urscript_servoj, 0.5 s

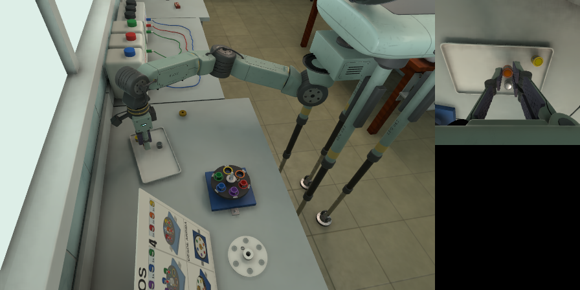R joints 20 101 -84 60 -83 101 25, 859 113 869, 0 0 -100, 26 -97 0, 20. Torso joints 551. Base. Camera 764 739 1541, -16 -65 -75, -98 18 6
servoj([0.3571, 1.7648, -1.4613, 1.0435, -1.4533, 1.7619, 0.4440])
rq_move(213)
set_torso([0.551])
set_base([0.000, 0.000, 0.0000])

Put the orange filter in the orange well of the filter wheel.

servoj([0.4199, 1.8341, -1.3671, 1.3808, -1.3407, 1.8133, 0.6446])
rq_move(223)
